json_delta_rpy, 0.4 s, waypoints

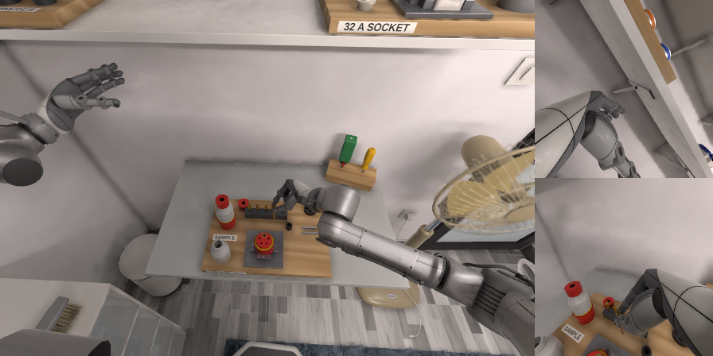R 550 29 180, -14 59 -79, 97 23 0, 0, tips 17 39 134, 17 59 136, 7 48 68, -11 46 60. L 584 396 541, 43 -90 10, -90 -43 -3, 104, tips 9 10 133, 25 -112 135, 7 -113 135, -11 -113 131. Camera 132 10 818, 64 7 -77, 11 -99 0

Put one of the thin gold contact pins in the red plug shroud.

{"right": {"position": {"x": -65.8, "y": 35.2, "z": 1.7}, "rotation": {"roll": 0.2, "pitch": 0.2, "yaw": 0.2}, "thumb": {"thumb_x": 2.0, "thumb_y": 13.5, "thumb_z": -4.1}, "index": {"index_x": 2.0, "index_y": -13.1, "index_z": -4.8}, "middle": {"middle_x": 0.0, "middle_y": 0.0, "middle_z": -0.1}, "ring": {"ring_x": 0.0, "ring_y": -0.2, "ring_z": -0.3}}, "left": {"position": {"x": -0.1, "y": 0.2, "z": -0.1}, "rotation": {"roll": 0.1, "pitch": 0.0, "yaw": 0.0}}}
